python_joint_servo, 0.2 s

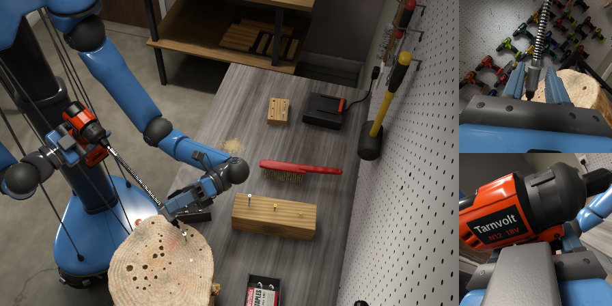R joints -26 23 119 89 -90 -5, 349 161 408, -42 91 -1, 77 35 -54, 65. L joints 28 33 75 103 -102 55, 610 254 309, 22 -96 15, -54 -25 -81, 36. Torso joints 738. Base. Camera 1134 203 1214, -55 24 -80, 42 91 -2
right.servo_j([-0.447, 0.401, 2.076, 1.557, -1.567, -0.096])
right.gripper.move(0.065)
left.servo_j([0.485, 0.573, 1.300, 1.797, -1.772, 0.959])
left.gripper.move(0.036)
torso.move(0.738)
base.move(0.000, 0.000, 0.000)

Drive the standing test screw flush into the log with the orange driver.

right.servo_j([-0.449, 0.407, 2.081, 1.551, -1.572, -0.089])
right.gripper.move(0.064)
left.servo_j([0.465, 0.562, 1.327, 1.791, -1.750, 0.971])
